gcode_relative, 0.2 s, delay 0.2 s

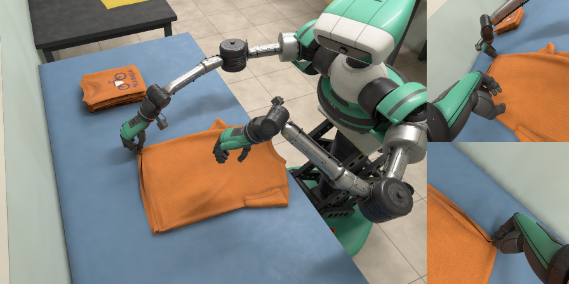R 790 -213 823, 0 0 -100, 100 -8 0, 0, tips 14 40 125, 21 48 125, 3 48 126, -12 47 122, -28 49 109. L 564 54 952, 1 0 -100, -65 76 -1, 27, tips 15 -26 124, 21 -68 126, 4 -68 125, -13 -68 121, -27 -71 110. Base. Camera 920 648 1753, -30 -61 -73, -90 45 0

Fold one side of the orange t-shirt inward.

T1 G91 G1 X-2.9 Y-4.8 Z-0.2 A0.0 B0.0 C-0.8 S0.0
T2 G91 G1 X0.0 Y0.0 Z0.0 A0.0 B0.0 C0.0 S26.6
M100 (base) -1.0 -8.5 1.0
